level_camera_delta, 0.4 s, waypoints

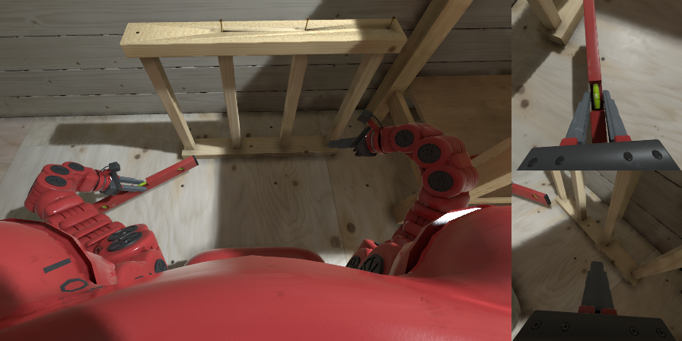R 243 595 402, -48 76 44, 67 0 74, 0. L -435 792 346, 44 86 27, 52 0 -85, 22. Camera 895, 0 89 46, 100 0 0

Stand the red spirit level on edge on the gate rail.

R499393500500500500501 L500391500500501500480
